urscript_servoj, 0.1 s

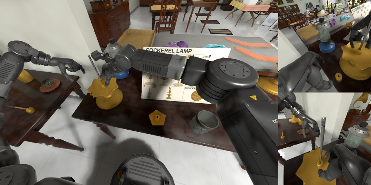R joints 104 -9 -92 69 90 -43 49, 482 292 148, -32 38 -87, 77 64 0, 26, tips 15 18 124, 15 75 125, 7 43 74, -10 40 65, -22 39 59. L joints 61 74 -31 72 109 -81 -19, 508 482 140, -14 -38 -91, -94 34 0, 43, tips 15 -7 124, 15 -87 125, 6 -43 74, -10 -41 66, -22 -39 60. Torso joints 165. Base. Camera 170 22 498, 60 16 -78, 21 -98 -4
servoj([1.8236, -0.1515, -1.5991, 1.1984, 1.5697, -0.7479, 0.8587]) # right
rq_move(185) # right
set_thumb([0.015, 0.018, 0.124]) # right
set_index([0.015, 0.075, 0.125]) # right
set_middle([0.007, 0.043, 0.074]) # right
set_ring([-0.010, 0.040, 0.065]) # right
set_little([-0.022, 0.039, 0.059]) # right
servoj([1.0632, 1.2866, -0.5470, 1.2567, 1.9053, -1.4062, -0.3347]) # left
rq_move(141) # left
set_thumb([0.015, -0.007, 0.124]) # left
set_index([0.015, -0.087, 0.125]) # left
set_middle([0.006, -0.043, 0.074]) # left
set_ring([-0.010, -0.041, 0.066]) # left
set_little([-0.022, -0.039, 0.060]) # left
set_torso([0.165])
set_base([0.000, 0.000, 0.0000])

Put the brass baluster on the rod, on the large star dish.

servoj([1.8404, -0.0632, -1.5574, 1.2351, 1.6062, -0.7940, 0.8104]) # right
set_little([-0.021, 0.039, 0.059]) # right
servoj([1.0635, 1.2868, -0.5472, 1.2578, 1.9048, -1.4061, -0.3338]) # left
rq_move(140) # left
set_index([0.016, -0.086, 0.125]) # left
set_ring([-0.010, -0.041, 0.067]) # left
set_little([-0.021, -0.039, 0.060]) # left
set_base([0.000, 0.000, 0.0004])
